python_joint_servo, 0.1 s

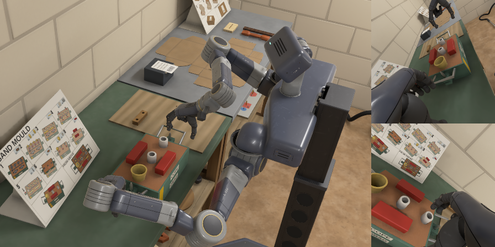R joints -5 109 -83 106 70 -106 107, 365 86 1071, 9 1 -100, 100 0 9, 75, tips 15 1 124, 23 92 125, 6 92 125, -10 40 66, -22 39 60. L joints 84 85 -63 61 121 -109 -79, 391 479 1062, 6 -17 -98, -35 92 -17, 62, tips 15 -8 125, 21 -85 126, 4 -85 126, -13 -86 122, -28 -87 109. Torso joints 552. Base. Camera -123 1276 2109, 29 -73 -61, -91 -42 7
right.servo_j([-0.095, 1.898, -1.444, 1.851, 1.214, -1.846, 1.860])
right.gripper.move(0.075)
right.move_thumb(0.015, 0.001, 0.124)
right.move_index(0.023, 0.092, 0.125)
right.move_middle(0.006, 0.092, 0.125)
right.move_ring(-0.010, 0.040, 0.066)
right.move_little(-0.022, 0.039, 0.060)
left.servo_j([1.458, 1.478, -1.093, 1.058, 2.114, -1.905, -1.375])
left.gripper.move(0.062)
left.move_thumb(0.015, -0.008, 0.125)
left.move_index(0.021, -0.085, 0.126)
left.move_middle(0.004, -0.085, 0.126)
left.move_ring(-0.013, -0.086, 0.122)
left.move_little(-0.028, -0.087, 0.109)
torso.move(0.552)
base.move(0.000, 0.000, 0.000)

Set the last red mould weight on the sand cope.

right.servo_j([-0.040, 1.920, -1.387, 1.904, 1.256, -1.880, 1.849])
right.gripper.move(0.076)
right.move_thumb(0.015, 0.002, 0.124)
right.move_little(-0.021, 0.039, 0.060)
left.servo_j([1.458, 1.478, -1.093, 1.057, 2.113, -1.905, -1.376])
left.move_ring(-0.013, -0.085, 0.122)
